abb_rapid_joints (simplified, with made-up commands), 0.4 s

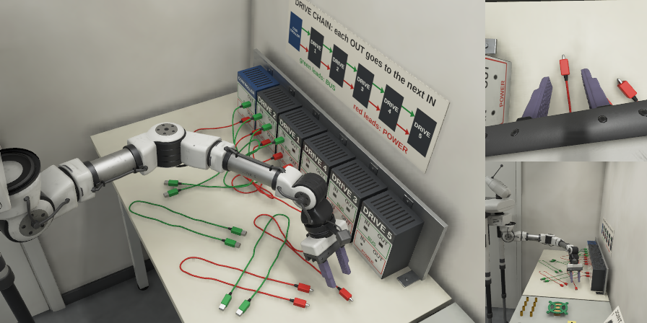R joints -22 84 87 79 -93 -62 17, 846 -288 55, 15 -49 -86, -95 -31 1, 44. Torso joints 616. Base. Camera 337 -820 1053, 32 66 -68, 90 -43 1
MoveAbsJ [-22.2,84.2,87.4,79.2,-92.9,-61.9,17.2], v10, fine, tool0;
g_MoveTo 43.7;
Set_torso [616.2];
Set_base [0.0,0.0,0.0];

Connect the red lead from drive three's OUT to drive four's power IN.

MoveAbsJ [-20.4,83.2,87.4,76.5,-93.1,-62.0,20.4], v30, fine, tool0;
g_MoveTo 26.7;
